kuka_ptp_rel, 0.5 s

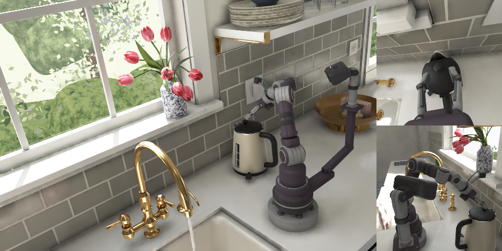R joints 24 20 -36 89 -63 30 -11, 314 -142 260, 67 13 -73, 19 -98 0, 44. Camera -644 819 867, 75 -50 -42, -60 -79 -13

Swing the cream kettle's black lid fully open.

PTP_REL {A1 -4.07, A2 4.49, A3 0.99, A4 0.55, A5 5.71, A6 -3.50, A7 -1.27}
